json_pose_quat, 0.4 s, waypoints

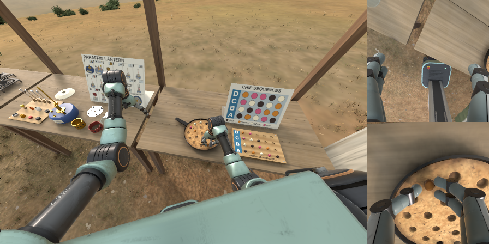R 465 -277 46, 0 0 -100, 41 91 0, 19, tips 0 -18 146, 12 17 147, -12 17 146. L 628 151 267, 0 0 -100, 0 -100 0, 126, tips 0 75 145, 12 -74 147, -12 -74 147. Base. Camera 127 -18 793, 59 -14 -79, -23 -97 0
{"right": {"position": [0.465, -0.277, 0.046], "rotation": [0.000, -0.208, -0.978, -0.001], "gripper": 0.019, "thumb": [0.000, -0.018, 0.146], "index": [0.012, 0.017, 0.147], "middle": [-0.012, 0.017, 0.146]}, "left": {"position": [0.628, 0.151, 0.267], "rotation": [0.000, -1.000, -0.001, 0.001], "gripper": 0.126, "thumb": [0.000, 0.075, 0.145], "index": [0.012, -0.074, 0.147], "middle": [-0.012, -0.074, 0.147]}, "base": [0.000, 0.000, 0.000]}

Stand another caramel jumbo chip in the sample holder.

{"right": {"position": [0.465, -0.277, 0.039], "rotation": [-0.001, -0.208, -0.978, -0.001], "thumb": [0.000, -0.019, 0.146], "index": [0.012, 0.018, 0.147], "middle": [-0.012, 0.018, 0.147]}, "base": [0.000, 0.000, 0.001]}
